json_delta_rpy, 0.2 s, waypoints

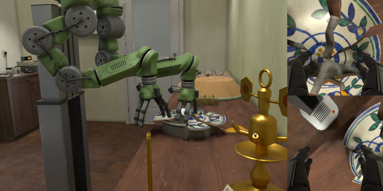R 322 -106 85, 6 6 -100, 70 71 8, 126, tips 19 -73 147, 18 73 147, -18 73 147, -18 -73 147. L 461 24 53, -3 14 -99, 33 94 13, 113, tips 19 65 147, 18 -65 147, -18 -65 147, -18 66 147. Base. Camera 456 -1171 392, -16 97 -19, 99 15 -3

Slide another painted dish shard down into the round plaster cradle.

{"right": {"position": {"x": -20.5, "y": 34.3, "z": -2.1}, "rotation": {"roll": 0.1, "pitch": 0.3, "yaw": -13.0}, "index": {"index_x": 0.0, "index_y": -0.7, "index_z": 0.1}, "middle": {"middle_x": 0.0, "middle_y": -0.2, "middle_z": 0.3}, "ring": {"ring_x": 0.0, "ring_y": 0.5, "ring_z": 0.0}}, "left": {"position": {"x": -0.2, "y": 1.1, "z": -3.4}, "rotation": {"roll": 0.0, "pitch": 0.2, "yaw": 0.1}, "grip": 0.91, "thumb": {"thumb_x": 0.0, "thumb_y": 0.1, "thumb_z": 0.0}, "index": {"index_x": 0.0, "index_y": 0.0, "index_z": -0.1}, "middle": {"middle_x": 0.0, "middle_y": 0.4, "middle_z": -0.1}, "ring": {"ring_x": 0.0, "ring_y": 1.2, "ring_z": -0.6}}, "base": {"forward": 0.4, "left": 0.7, "turn_left": 0.0}}
